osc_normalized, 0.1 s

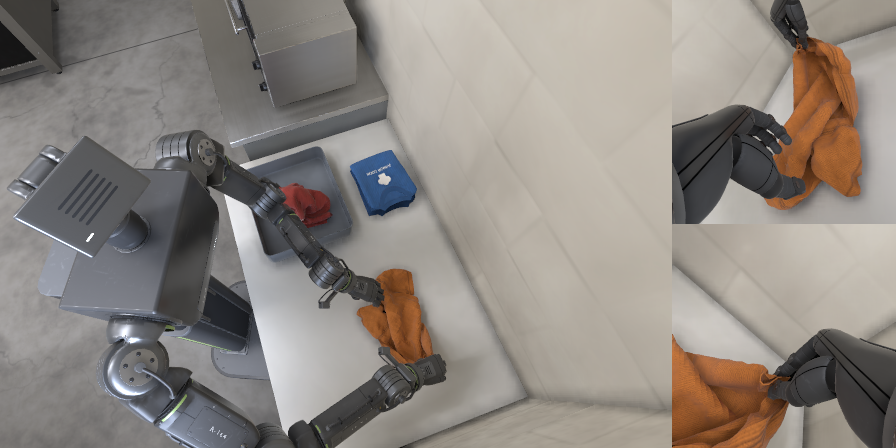R 648 -151 139, 22 9 -97, 90 36 24, 0, tips 13 32 105, 18 44 106, 3 44 107, -11 39 103, -23 40 92. L 470 9 133, 8 -1 -100, -98 19 -8, 38, tips 10 -15 106, 20 -65 104, 3 -64 105, -11 -64 102, -23 -67 92. Base. Camera 450 -215 1208, -7 39 -92, 100 6 -5

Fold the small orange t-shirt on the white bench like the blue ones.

[0.000, 0.000, 0.000, 0.000, 0.000, 0.000, 1.00, 0.000, 0.000, 0.000, 0.000, 0.000, 0.000, 0.000, 0.000, 0.000, 0.000, 0.000, 0.000, 0.000, 0.000, 0.000, -0.041, -0.036, -0.020, 0.005, 0.024, -0.007, 0.07, 0.000, 0.000, 0.000, -0.006, 0.002, 0.001, 0.000, 0.000, 0.000, 0.000, 0.000, 0.000, 0.000, 0.000, 0.000, 0.000, 0.000, 0.000]
